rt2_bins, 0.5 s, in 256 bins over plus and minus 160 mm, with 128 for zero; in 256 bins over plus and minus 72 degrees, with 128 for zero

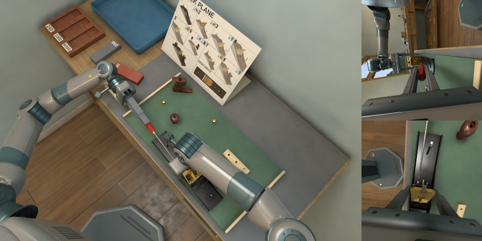R 516 -114 49, 0 0 -100, 96 -27 0, 78. L 567 120 86, -27 -92 -29, -1 30 -95, 24. Base. Camera 324 -221 1012, 32 23 -92, 57 -82 0

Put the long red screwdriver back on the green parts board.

0 128 128 128 128 128 128 120 128 129 128 130 134 130 255 128 128 128
